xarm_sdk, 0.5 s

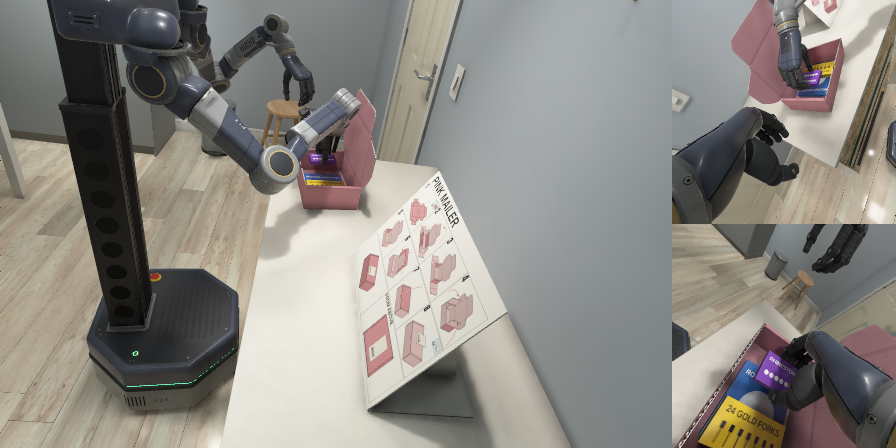R 492 36 88, -1 -1 -100, -2 100 -1, 47, tips 15 15 125, 21 76 126, 3 76 126, -13 76 121, -28 72 109. L 419 267 182, 0 0 -100, -71 71 0, 44, tips 15 -17 125, 21 -76 126, 4 -76 125, -13 -77 121, -27 -79 110. Base. Camera 249 -1131 660, 22 80 -56, 97 -17 15
right.set_servo_cartesian([491.9, 36.5, 87.8, -179.7, -0.3, -178.6])
right.set_gripper_position(413)
right.move_thumb(14.7, 14.6, 124.5)
right.move_index(20.9, 76.2, 125.5)
right.move_middle(3.4, 76.2, 125.6)
right.move_ring(-13.0, 76.1, 121.4)
right.move_little(-27.6, 71.7, 109.1)
left.set_servo_cartesian([418.8, 266.8, 181.8, 180.0, 0.0, -135.0])
left.set_gripper_position(388)
left.move_thumb(14.9, -17.1, 124.6)
left.move_index(20.8, -76.0, 125.6)
left.move_middle(4.3, -75.8, 125.4)
left.move_ring(-12.8, -76.7, 121.3)
left.move_little(-27.3, -78.8, 109.5)
base.move(0.0, 0.0, 0.0)

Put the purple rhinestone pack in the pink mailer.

right.set_servo_cartesian([496.5, 34.4, 33.5, -179.9, 0.0, -178.9])
right.set_gripper_position(280)
right.move_thumb(14.7, 37.6, 120.5)
right.move_index(20.3, 63.5, 123.4)
right.move_middle(3.7, 68.0, 123.5)
right.move_ring(-12.4, 73.8, 121.4)
right.move_little(-27.5, 72.0, 109.0)
left.set_servo_cartesian([418.6, 265.7, 182.2, 179.9, 0.1, -135.0])
left.set_gripper_position(391)
left.move_thumb(15.1, -16.8, 124.3)
left.move_index(20.1, -75.7, 125.3)
left.move_middle(4.3, -76.0, 125.4)
left.move_ring(-12.7, -76.4, 121.4)
left.move_little(-27.3, -78.9, 109.5)
base.move(0.0, -0.1, 0.0)
